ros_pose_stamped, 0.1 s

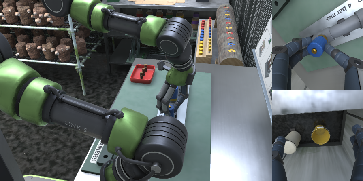R 626 -271 87, 0 0 -100, 100 0 0, 126, tips 0 -75 146, 12 74 147, -12 74 147. L 681 55 115, -21 -24 -95, 60 74 -31, 22, tips 0 21 145, 12 -19 146, -12 -18 147. Base. Camera 728 -549 617, -20 79 -58, 98 21 -4
right_pose: {position: {x: 0.6258, y: -0.2715, z: 0.0866}, orientation: {x: -0.707, y: -0.707, z: 0.001, w: 0.002}}
right_gripper: {position: 0.1261}
right_thumb: {thumb_x: 0.0000, thumb_y: -0.0749, thumb_z: 0.1456}
right_index: {index_x: 0.0115, index_y: 0.0736, index_z: 0.1467}
right_middle: {middle_x: -0.0115, middle_y: 0.0736, middle_z: 0.1467}
left_pose: {position: {x: 0.6807, y: 0.0554, z: 0.1148}, orientation: {x: -0.332, y: -0.930, z: 0.148, w: 0.057}}
left_gripper: {position: 0.0224}
left_thumb: {thumb_x: 0.0000, thumb_y: 0.0208, thumb_z: 0.1448}
left_index: {index_x: 0.0115, index_y: -0.0189, index_z: 0.1465}
left_middle: {middle_x: -0.0115, middle_y: -0.0185, middle_z: 0.1466}
base: {forward: 0.0000, left: 0.0000, turn_left: 0.000}

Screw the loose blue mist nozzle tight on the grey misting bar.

right_pose: {position: {x: 0.6251, y: -0.2715, z: 0.0872}, orientation: {x: -0.707, y: -0.707, z: 0.001, w: 0.000}}
left_pose: {position: {x: 0.6803, y: 0.0543, z: 0.1154}, orientation: {x: -0.497, y: -0.854, z: 0.135, w: 0.078}}
left_gripper: {position: 0.0076}
left_thumb: {thumb_x: 0.0000, thumb_y: 0.0148, thumb_z: 0.1428}
left_index: {index_x: 0.0115, index_y: -0.0139, index_z: 0.1445}
left_middle: {middle_x: -0.0115, middle_y: -0.0135, middle_z: 0.1446}
